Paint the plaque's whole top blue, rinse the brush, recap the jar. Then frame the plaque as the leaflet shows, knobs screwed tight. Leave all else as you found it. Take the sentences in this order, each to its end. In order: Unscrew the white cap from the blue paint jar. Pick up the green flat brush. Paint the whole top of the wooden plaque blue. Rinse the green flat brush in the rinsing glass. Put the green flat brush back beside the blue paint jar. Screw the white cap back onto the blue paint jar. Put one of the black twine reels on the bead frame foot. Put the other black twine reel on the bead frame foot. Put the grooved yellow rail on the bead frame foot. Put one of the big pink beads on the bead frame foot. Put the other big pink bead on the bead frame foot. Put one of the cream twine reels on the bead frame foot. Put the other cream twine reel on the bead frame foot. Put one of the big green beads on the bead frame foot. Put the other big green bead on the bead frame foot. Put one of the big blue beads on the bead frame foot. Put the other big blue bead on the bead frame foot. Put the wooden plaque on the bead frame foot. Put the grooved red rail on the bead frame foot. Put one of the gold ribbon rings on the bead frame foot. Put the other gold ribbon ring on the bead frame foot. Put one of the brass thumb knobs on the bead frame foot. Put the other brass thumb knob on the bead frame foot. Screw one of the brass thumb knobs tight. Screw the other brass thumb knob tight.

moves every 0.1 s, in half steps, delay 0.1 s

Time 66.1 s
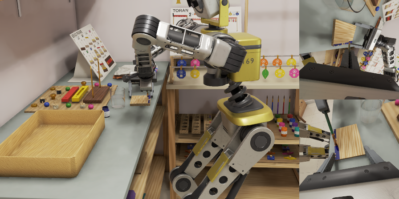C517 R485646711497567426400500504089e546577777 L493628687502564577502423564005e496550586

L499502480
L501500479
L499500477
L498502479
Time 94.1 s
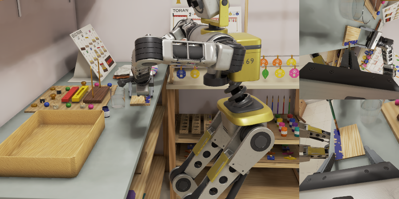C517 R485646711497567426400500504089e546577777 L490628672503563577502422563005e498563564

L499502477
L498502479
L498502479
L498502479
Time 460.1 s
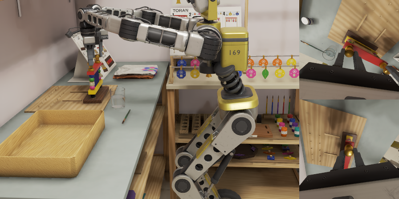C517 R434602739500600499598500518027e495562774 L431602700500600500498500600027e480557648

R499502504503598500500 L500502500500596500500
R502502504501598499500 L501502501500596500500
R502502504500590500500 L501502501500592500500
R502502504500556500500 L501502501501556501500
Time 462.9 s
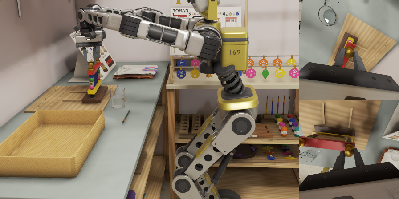C517 R434602740500600500498500600027e495562774 L431602700500600500401500514027e481555648

R500500503500598500500 L500500503500600500500
R500500503500596500500 L503500503500598500500
R500500503501596499500 L501502501500598500500
R500500503501598499500 L500502503500596500500
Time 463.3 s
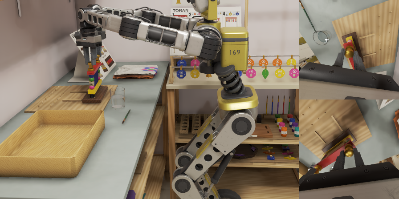C517 R433602739500600499559501581027e495562774 L431602700500600499431500572027e480556648

R502500504503598500500 L500500503501596499500
R502500504501598499500 L500500503503598500500
R502500504501598499500 L501502501501598501500
R502500504501598499500 L501502501500598500500
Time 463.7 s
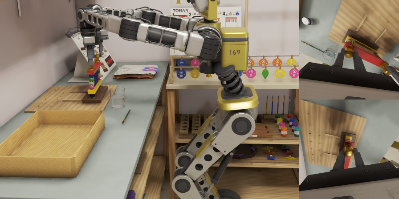C517 R433602739500600499598500518027e495562774 L431602700500600500498500600027e480557648

R500500506501598499500e503492500 L501502501500596500500
R500502506501598499500 L499502501501596499500
R502502504501590499500 L500502500501590499500
R502502504501556499500 L500502500500556500500
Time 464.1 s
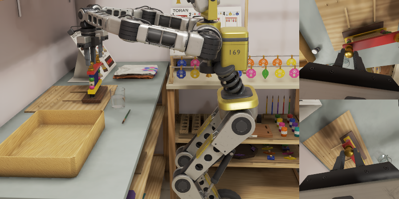C517 R433602739499600500585500447027e496561774 L431602700500600500566500575027e480558648

hold
hold
L499502501501500499500
hold
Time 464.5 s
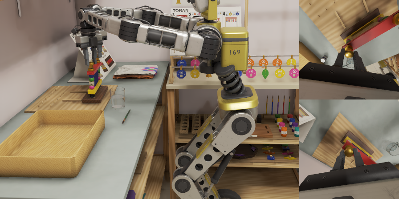C517 R433602739500600500575500434027e496561774 L431602700500600500577500564027e480558648

hold
R502502504501458499510 L500502500500458500510
R502502504501416499500 L500502500500416500500
R502500504500402500500 L500502500500404500500
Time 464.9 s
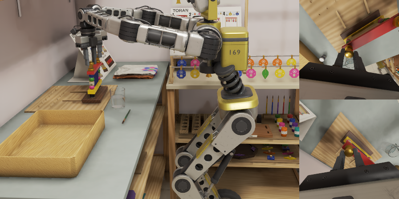C517 R433602740500600500588500452037e496561774 L431602700500600500562500579037e480558648

R501500499500402500500 L500498500500404500500
R501500496500402500500 L500498500500402500500
R501500499500402500500 L500500500499402501500
R500500500500404500500 L500500500499404501500
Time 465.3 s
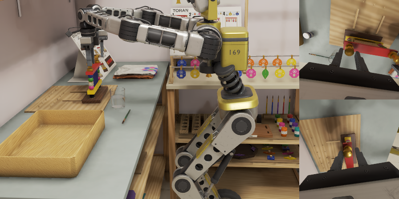C517 R433602740500600500597500525037e496561774 L431602700500600500492500600037e480557648

R500500500500404500500 L500498500500404500500e504488501
R501500499500402500500 L500500500500402500500
R501500499500402500500 L500500500500402500500
R500500500500404500500 L500500500500404500500
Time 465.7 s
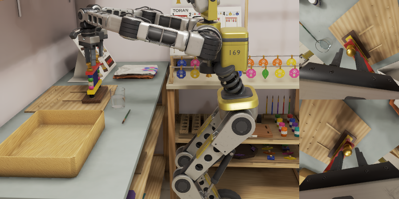C517 R434602740500600500554500584037e495562774 L431602700500600500426500568037e481555648

R500500500500404500500 L500500497500404500500
R500500500501402501500 L500500497500402500500
R500500500501402501500 L501500499500402500500
R500500500500404500500 L501500499501404499500
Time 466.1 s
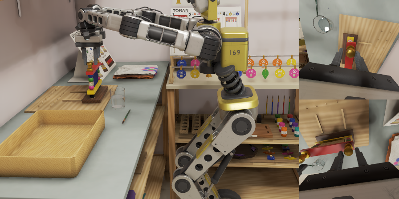C517 R434602740500600500474500597037e495562774 L431602700499600500400499490037e481554648

R500500500500410500500 L501500499501410499500
R500500500500444500500 L500500500500444500500
R500500500500488500488 L501500501500488500488
R500500500500540500500 L501500501500538500500
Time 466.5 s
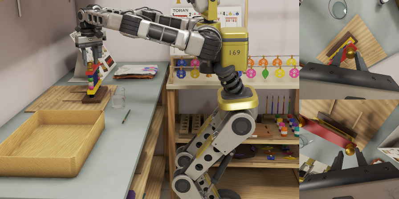C517 R434602740500600500437500578032e495562774 L431602700499600500413499451032e481554648

R500500500500580500500 L503500503499580499500
R500500500500594500500 L501500501499596499500
R500500500500596500500 L501500501501598499500
R500500500500598500500 L501500501501600499500
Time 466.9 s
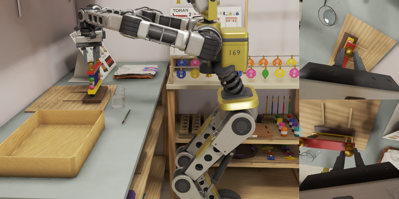C517 R434602740500600500489500599027e495562774 L431602700500600499400500505027e481555648

R499500501500598500500 L501500501500598500500
R500500503500598500500 L500500503500598500500
R500500503503598500500 L500500503501598499500
R500500503503596500500 L500500503500596500500
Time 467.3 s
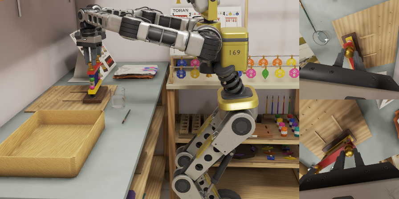C517 R434602739500600499560501580027e495562774 L431602700500600500431500572027e480556648

R500500503501596499500 L501500501501596501500
R502500504500598500500 L501500501501598501500
R502502504501598499500 L500502500500598500500
R500502506501598499500 L501502501500598500500
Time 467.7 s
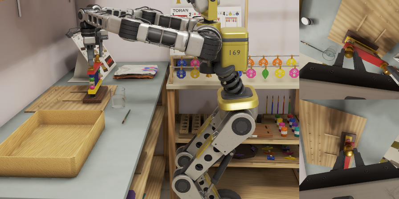C517 R433602739500600499600500509027e495562774 L431602700500600500507500600027e480557648

R500502506501598499500 L500502500501596499500
R502502504501598499500 L500502500501596499500
R502502504501590499500 L500502500500590500500
R502502504501556499500 L500502500500556500500
